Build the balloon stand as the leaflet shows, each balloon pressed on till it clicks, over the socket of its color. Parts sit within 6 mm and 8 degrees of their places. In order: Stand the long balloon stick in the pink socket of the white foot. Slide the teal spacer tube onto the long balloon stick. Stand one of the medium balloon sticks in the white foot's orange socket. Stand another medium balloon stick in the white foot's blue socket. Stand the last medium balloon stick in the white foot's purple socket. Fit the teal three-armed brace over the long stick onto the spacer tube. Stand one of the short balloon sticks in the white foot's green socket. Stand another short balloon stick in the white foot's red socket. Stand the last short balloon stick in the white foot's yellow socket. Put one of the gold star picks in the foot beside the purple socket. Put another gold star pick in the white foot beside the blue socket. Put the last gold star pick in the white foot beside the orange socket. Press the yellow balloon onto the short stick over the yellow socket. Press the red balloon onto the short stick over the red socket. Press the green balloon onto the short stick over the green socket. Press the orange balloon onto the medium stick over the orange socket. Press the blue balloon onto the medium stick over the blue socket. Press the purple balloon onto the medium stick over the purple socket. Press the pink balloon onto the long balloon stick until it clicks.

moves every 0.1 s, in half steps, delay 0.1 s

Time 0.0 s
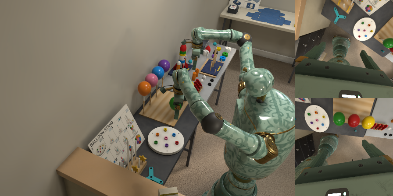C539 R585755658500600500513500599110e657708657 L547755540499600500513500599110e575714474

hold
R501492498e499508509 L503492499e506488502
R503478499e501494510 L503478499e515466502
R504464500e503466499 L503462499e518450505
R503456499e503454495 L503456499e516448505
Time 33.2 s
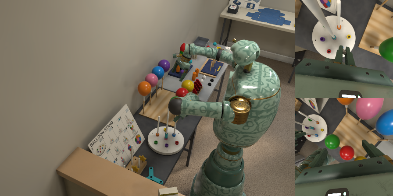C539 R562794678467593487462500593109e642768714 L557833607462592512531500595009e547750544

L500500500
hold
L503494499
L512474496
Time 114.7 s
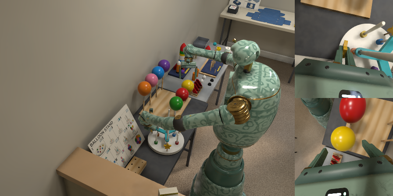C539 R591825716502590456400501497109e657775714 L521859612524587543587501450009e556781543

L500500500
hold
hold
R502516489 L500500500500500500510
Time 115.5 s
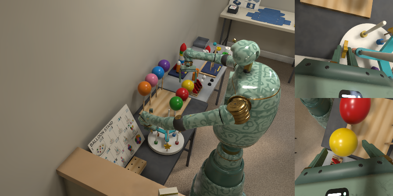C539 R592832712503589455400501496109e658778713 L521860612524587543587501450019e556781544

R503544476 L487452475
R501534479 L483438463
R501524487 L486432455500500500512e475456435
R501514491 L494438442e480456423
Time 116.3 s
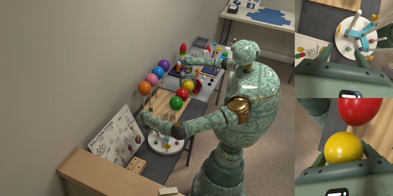C539 R592843707503589455400502496096e659784710 L519839591523587543587501451069e550767515

R502498501500500500490 L552500384499502497511
R500500500500500500490 L561510385499500497500
L562514388
L560518391
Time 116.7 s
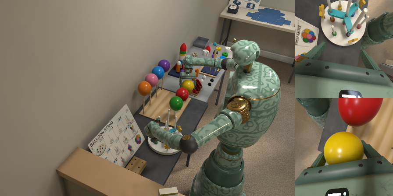C539 R592843707503589455400501496097e659785710 L531839563523587543587501451110e559764489

R503494499 L558518397
R503474499 L546516420
R501452498 L533512445
R498432499 L518506471
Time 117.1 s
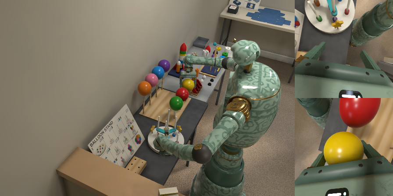C539 R592839706503589455400501496098e659783710 L542843543523587543587501451110e571761473

R493420496 L505502492
R483412487
R472406477
R457408463498500499500
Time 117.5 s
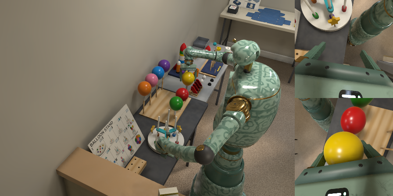C539 R589820705503589455400501496098e659775715 L544843541524587543587501451110e574761470

R446416451
R439428435
R437438424e426494486
R436454414
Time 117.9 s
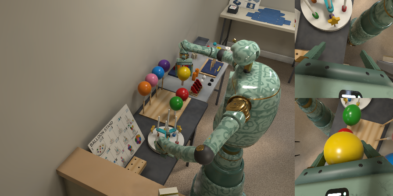C539 R576803692503589455400501496098e647769715 L544843541524587543587501451110e574761471

R436468403
R440482398
R444496394
R451510391
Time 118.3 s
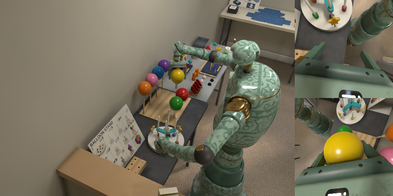C539 R562797671504589455400502496098e630769709 L544843541524587543587501451110e574761470

R455520388e438530444
R460532392e445538437
R466544393e454540435
R469554395e462544433
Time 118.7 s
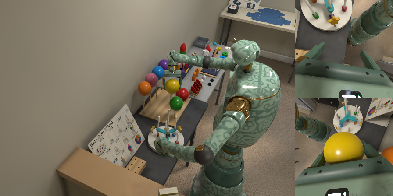C539 R552803646504589455400502496098e616775697 L544843541524587543587501451110e574761471

R474560398e469546430
R479564406e476546430
R483564415
R489554436
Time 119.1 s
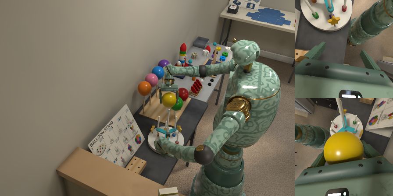C539 R547816624504589455400502495098e608784682 L544843541524587543587501451110e574761471

R494540458501502503500
R498524480
R502508494
hold
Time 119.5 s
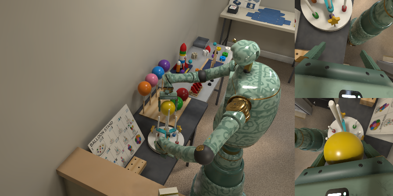C539 R545823616503590456400501496098e606789673 L544843541524587543587501451110e574761471

hold
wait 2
R499510502
R497520501
R500520500
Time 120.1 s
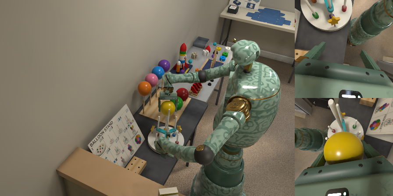C539 R545824616503589455400501496098e607789673 L544843541524587543587501451110e574761471

R500518500
hold
R502502501
R502500501
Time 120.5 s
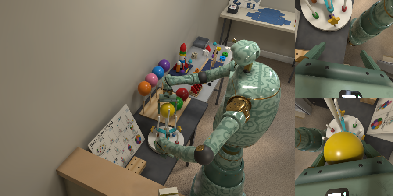C539 R545828616503589455400501496098e608791672 L544843541524587543587501451110e574761471

hold
hold
R500508500
R500516500
R500518500499500502500
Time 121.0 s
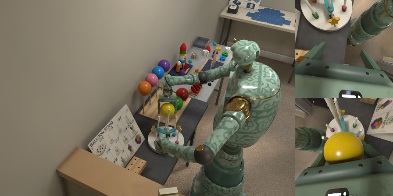C539 R545828616503589455400501496098e608791672 L544843541524587543587501451110e574761471

R500516500
R502522501
R502526501
R502526501
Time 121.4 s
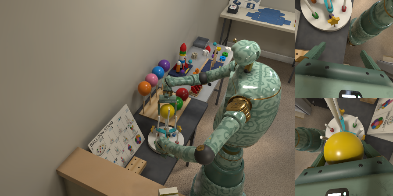C539 R545831616502589455400501496098e608792671 L544843541524587543587501451110e574761471

hold
hold
R502514501
R502504501503500499512
R501502498
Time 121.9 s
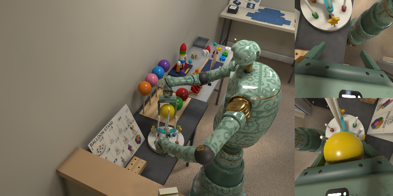C539 R545831616503589455400501496098e608792672 L544843541524587543587501451110e574761471

hold
hold
R501494503
R501476513
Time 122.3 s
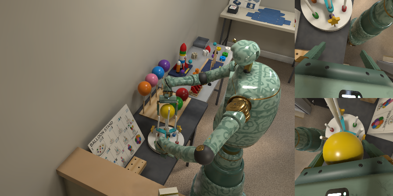C539 R545831616503589455400501496110e608792671 L544843541524587543587501451110e574761471

R499454523
R501442529
R503442533
R507456538
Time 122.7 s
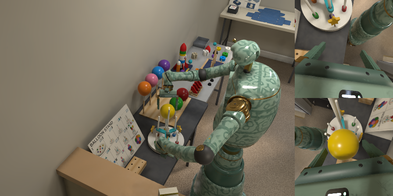C539 R545821621502590455400501497110e607788676 L544843541524587543587501451110e574761471

R513472546e515490533
R528484568498504499500e534498548
R540492590498506499500e552498564
R549498602501506498500e563498569
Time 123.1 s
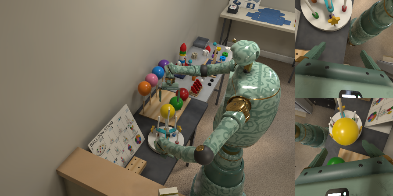C539 R549815634501589455400501499110e611785685 L544843541524587543587501451110e574761471

R553502607501506498500e571496567
R557508608500508500500e579496562
R558512606500508500500e583494555
R558516606499508497500e581490547
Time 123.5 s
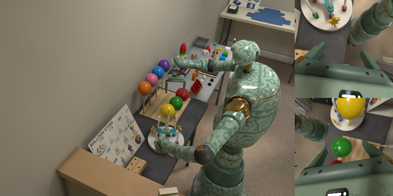C539 R561816658498589455400500505110e627784700 L544843541524587543587501451110e574761470

R557518605499508497500e580488539
R555526599501508498500e576492529
R551530587501508498500
R539530565500506500500
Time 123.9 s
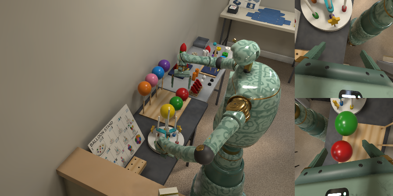C539 R574820681496589455401501511110e645782709 L544843541524587543587501451110e574761471

R527526543500504500500
R515516521
hold
hold
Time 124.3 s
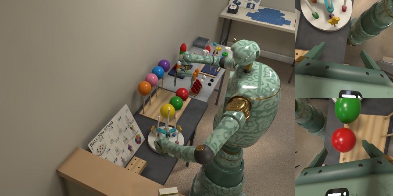C539 R579825689495589455401501513110e654782711 L544843541524587543587501451110e574761471

hold
hold
R499518490502500501500
R497536482
R498544477
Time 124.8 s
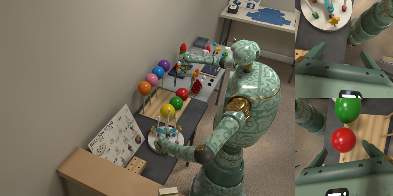C539 R579827688495589455401501513110e654783710 L544843541524587543587501451110e574761471

R496546476502502501500
R496546476
R498544477
R497534482
